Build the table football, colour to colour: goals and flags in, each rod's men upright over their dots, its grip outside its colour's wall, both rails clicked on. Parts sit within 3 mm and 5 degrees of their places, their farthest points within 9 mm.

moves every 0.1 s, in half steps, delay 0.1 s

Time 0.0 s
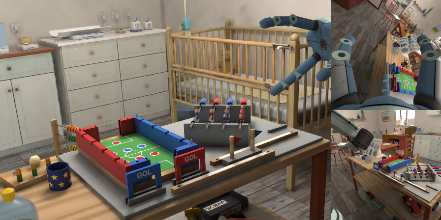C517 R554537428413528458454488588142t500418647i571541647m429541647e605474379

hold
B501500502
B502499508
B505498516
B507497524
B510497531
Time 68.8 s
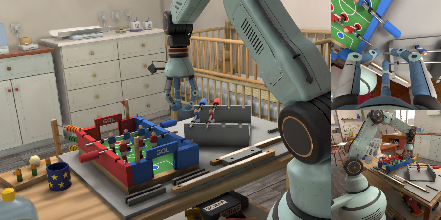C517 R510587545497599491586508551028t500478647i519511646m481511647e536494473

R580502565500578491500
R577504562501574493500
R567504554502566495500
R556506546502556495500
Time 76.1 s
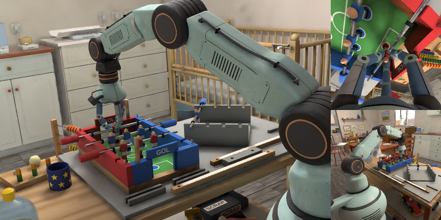C517 R453602545500600505447496585014t500489648i514510649m486510648e509520478

hold
Rt500505498i498497499m506492496
R501500497
Rm504495498
hold
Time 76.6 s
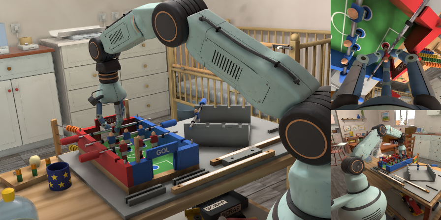C517 R453602545500600506447494585016t500487649i515511649m487510648e509519477

hold
R500500500
hold
R500498500
hold
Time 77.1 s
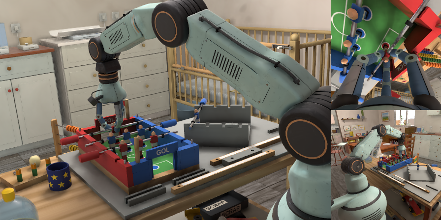C517 R453602545500600506447495585016t500488649i515511649m486510648e509519477

hold
hold
hold
R502502499504500502500
R502502499507500505500
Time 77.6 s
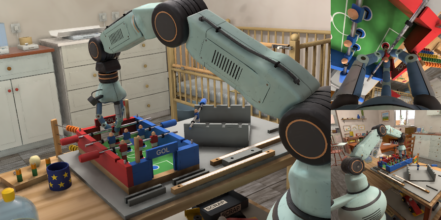C517 R453602545500600507447494585016t500487649i515510649m486510648e509519477

R502500499
hold
hold
hold
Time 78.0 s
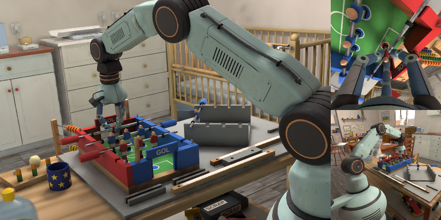C517 R453602545498600510447491584016t500487649i515511649m486510648e509516475

hold
Rt500502499i499499500m502497499
Rt500499500i499500500m501500500
Rt500498500i502501500m498501500
Rt500496500i504502500m496502500
Rt500488499i509504499m491504499
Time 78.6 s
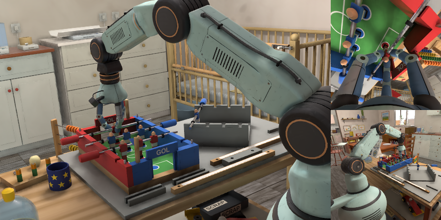C517 R453602545498600510447491584018t500486649i516511649m486511649e509516475

Rt500485498i511505498m487505498
Rt500489498i506502498m492502498
Rt500495499m496500499
Rm500499500
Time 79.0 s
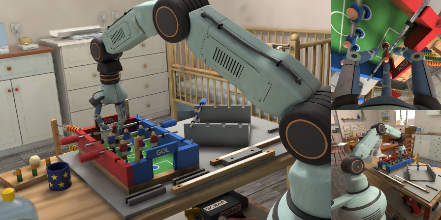C517 R453602545498600509447491584042t500472647i525515647m475515647e509516475

hold
Rt500501500
Ri499499500
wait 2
R500484500t500506500i495497500m505497500
R503466501500504500500
R522450506499520503500m505497500
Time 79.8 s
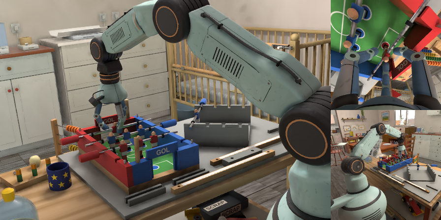C517 R453601545498600509447491584038t500473647i523514647m476514647e510516475

R545446514499542503500t500504499i495497498m505497498
R566456520498566505500t500501500i499499500m501499500
R581474525498582505500
R586484527498588505500t500499500
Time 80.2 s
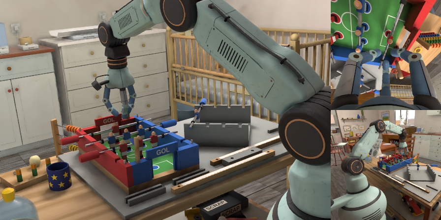C517 R462590548498600510475490596026t500479646i518510646m482510646e515509474

R586490527499588507500
R589492528501590506500
R588494526501588506500
R588496526501588506500
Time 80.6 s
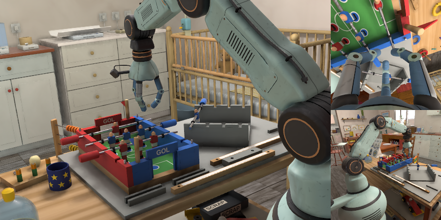C517 R481588554499600510541492591028t500478646i519511647m481511647e524503475

R588498526501588506500
R586500527501588506500
R586500527499590507500
R583502524500584504500
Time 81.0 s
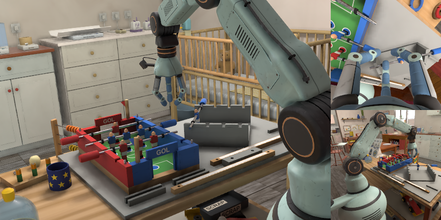C517 R501587560500599510589496546028t500478646i519511647m481511647e531499476

R576504524500576504500
R561506518502562503500
R547508515502548503500
R527514508501528502500
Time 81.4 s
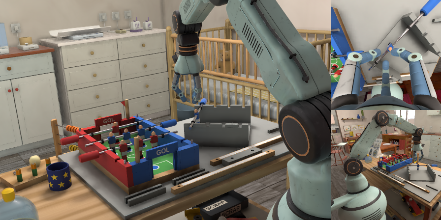C517 R517588565501600510600500490028t500478646i519511647m481511647e538498479

R511518503500512500500
R503512501
R500504500
hold
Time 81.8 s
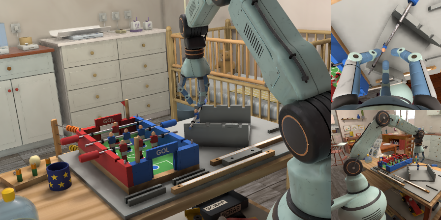C517 R521591567501600510597501477028t500478646i519511647m481511647e539499481

hold
R497514502499500489500
R496530500495500480500
R496542500495500482500
R496546500497500490500
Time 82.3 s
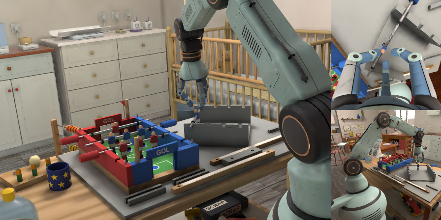C517 R521594567509599508597493477028t500478646i519511647m481511647e537501483

R500536500
R500524500501500497500
hold
hold
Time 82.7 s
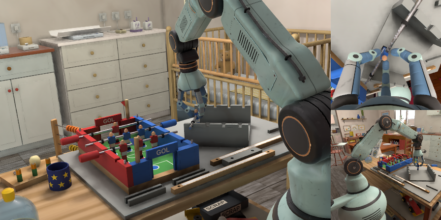C517 R520602567514599507597488477028t500478646i519511647m481511647e534505486

R500500500
hold
R500500500t500508501i493496500m508496500
Rt500509502
Rt500510501
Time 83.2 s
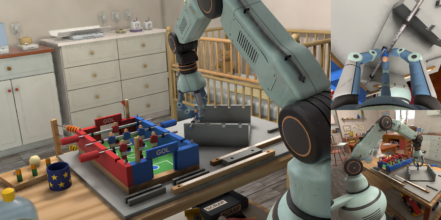C517 R520602567514599507597488477025t500480647i518510647m482510647e534505485

Rt500510499i496498499m504497499
Rt500515495i494496497m506496497
Rt500518493i491494496m508493496
Rt500521490i489492494m510491494
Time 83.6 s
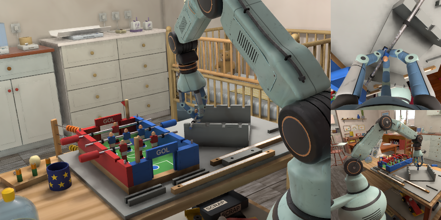C517 R520602567514599507597488477015t500488649i514510648m486510648e534505485

Rt500523487i488489493m511488493
Rt500523486i489487493m510486493
Ri490486492m510484492
hold
hold
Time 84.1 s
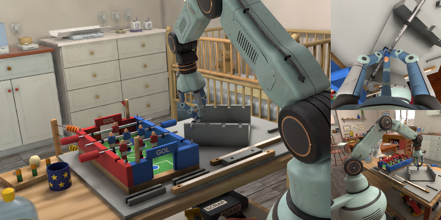C517 R520602567514599507597488477014t500489648i514510648m486510648e534505485

R502482499
R499460498500496500500
R495432491497478499500
R489418481494456497500
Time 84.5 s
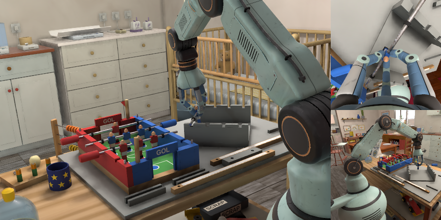C517 R520598567514599507597488478014t500489648i514510648m486510648e534504484

R482422469491432496500
R480438461487414494500
R478454457485406494500
R478464457485404494500
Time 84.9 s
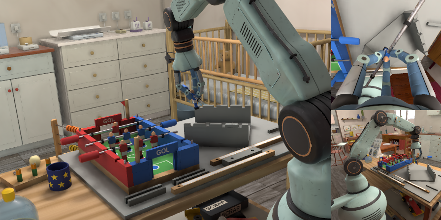C517 R516581559513599508593485534014t500489648i514510648m486510648e535495474

R478472457487402494500
R477476456487402494500
R477480456484402493500
R477484456484402493500
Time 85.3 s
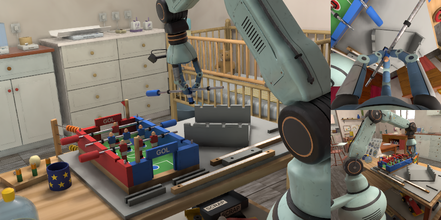C517 R512576551513599508553486584014t500489648i514510648m486510648e535491467

R477488456485402494500
R477488456485402494500
R477490456487402494500
R478492457487402494500
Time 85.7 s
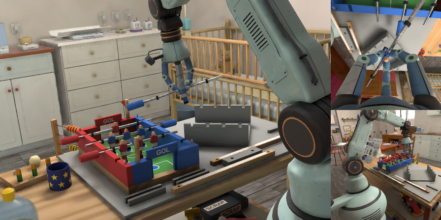C517 R507573541513599508481495598014t500489648i514510648m486510648e534488460

R478496457484402493500
R478498457484402493500
R477498456487402494500
R477500456487404494500
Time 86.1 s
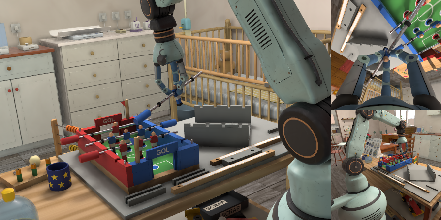C517 R502572531513599508420506560014t500489648i514510648m486510648e534485453

R477502456485402494500
R478504457484402493500
R478506457486402492500
R478508457487404494500
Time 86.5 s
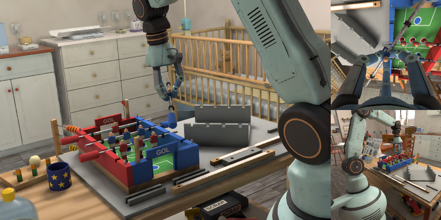C517 R497572521512599508401513489014t500489648i514510648m486510648e534483446

R477510456485402494500
R478512457487404494500
R477516456487400494500
R475520456487402494500
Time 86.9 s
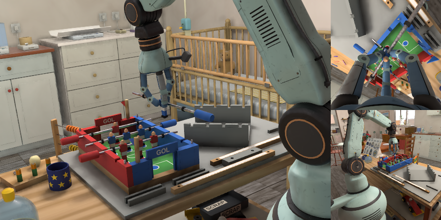C517 R493574512512599508435514425014t500489648i514510648m486510648e534482441

R478526457486402492500
R478530457486402492500
R479536459487410494500
R481546462490416494500
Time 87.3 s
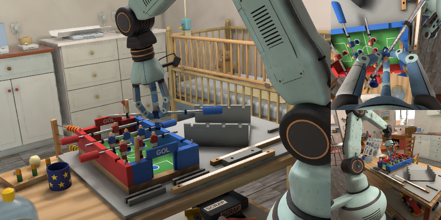C517 R487581501512599508511507401014t500489648i514510648m486510648e533482438

R484552472491436496500
R489554481494456497500
R496544489497478499500
R500530496500492500500
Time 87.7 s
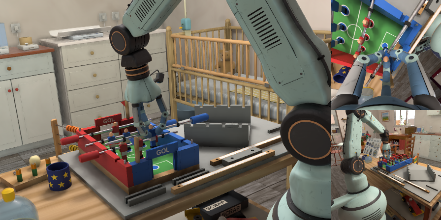C517 R484591496512599508550501413014t500489648i514510648m486510648e530484438

R500516500
R500508500
R500502500
hold
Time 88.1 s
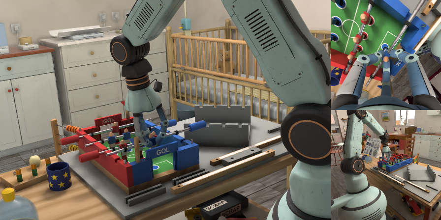C517 R484596495512599508553501415014t500489648i514510648m486510648e528484439

hold
R502508499500498504500
R501518497501498506500
R501524497501498506500
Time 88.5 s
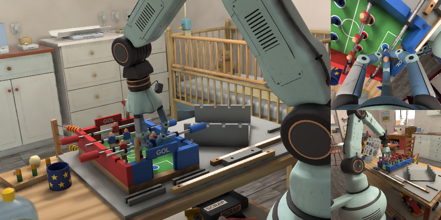C517 R484597495510599508554502416014t500489648i514510648m486510648e528484439

R501526497
R500520500
R500512500
R500506500
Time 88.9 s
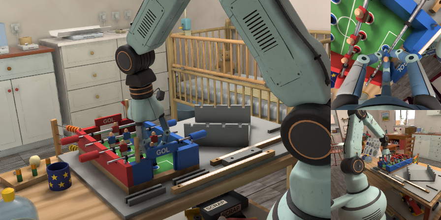C517 R484602495508599509554503416014t500489648i514510648m486510648e527485440

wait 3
Rt500503499i499498500m506490496
hold
Rt500504498
R498500501t500505498i498497499
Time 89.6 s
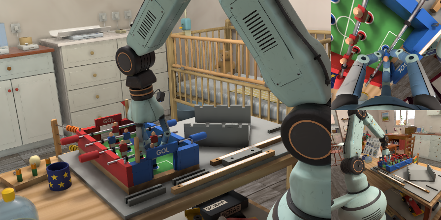C517 R484602495508599509554503416016t500487649i515511648m486510648e527485440

Rt500505498m507491496
Ri498498499m504495498
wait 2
R498500501496502498500
R498500501493500495500
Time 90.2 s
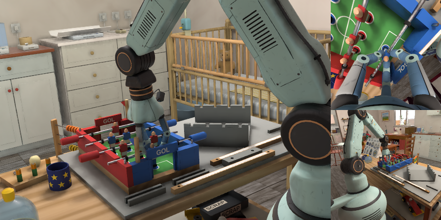C517 R484602495508599509554503416016t500488649i515511648m486510648e527485440

R499502503495500496500
hold
R500500500
hold
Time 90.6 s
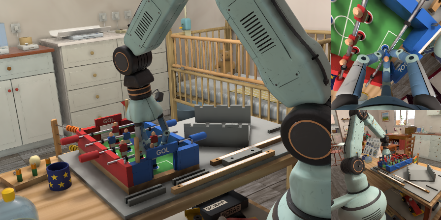C517 R484602495510599505554499416016t500488649i515511648m486511648e525486442

hold
R501502502497500499500
R501502502495500498500
R501502502496500498500
hold
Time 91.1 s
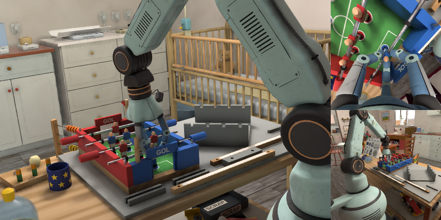C517 R484602495511599503554497416016t500488649i515511648m486510648e525487443

hold
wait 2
Rt500502499i499499499m502497499
Rt500499500i499500500m501500500
Rt500498500i502501500m498501500
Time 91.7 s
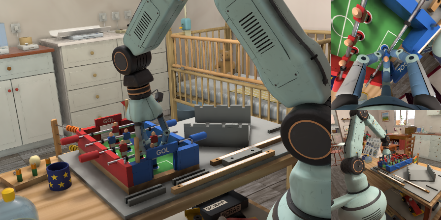C517 R484602495512599503554496416017t500487649i515511648m486511648e525487443

Rt500496500i504502500m496502500
Rt500488499i509504499m491504499
Rt500484498i512505499m486506499
Rt500488498i506502499m492502499
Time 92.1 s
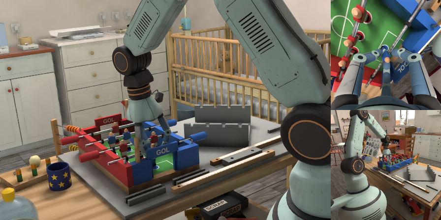C517 R484602495512599503554496416035t500476648i522515648m478514648e525487443

Rt500495498i502500499m497500499
Rt500500499
hold
Ri500499500
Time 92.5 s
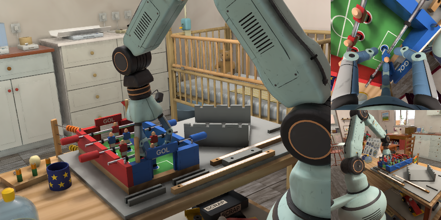C517 R484602495512599503554496416042t500471646i524515647m475515647e525487443

hold
hold
hold
hold
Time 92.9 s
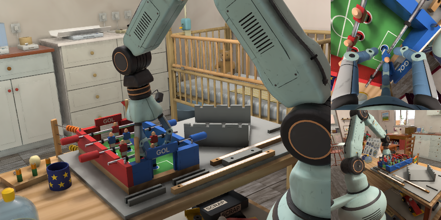C517 R484602495512599503554496416041t500472646i525514647m475515647e525487443

hold
hold
hold
R501500497505500504500
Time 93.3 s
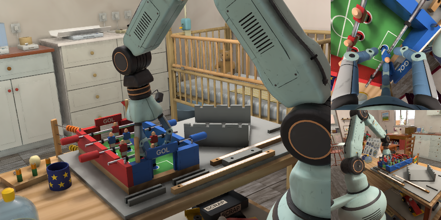C517 R484602495512599503554496416041t500472646i525514647m475515647e525487443

R502498495508500507500
R503498494510500506500
R502500496509502504500
R502500499506502503500
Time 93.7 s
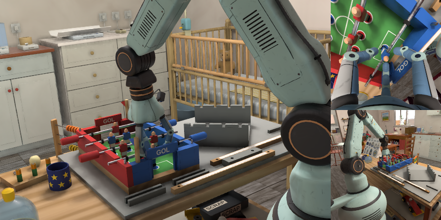C517 R485602494508599509553504416041t500472646i525514647m475515647e527485440

R500500500
hold
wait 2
Rt500505500i495497500m504497500
hold
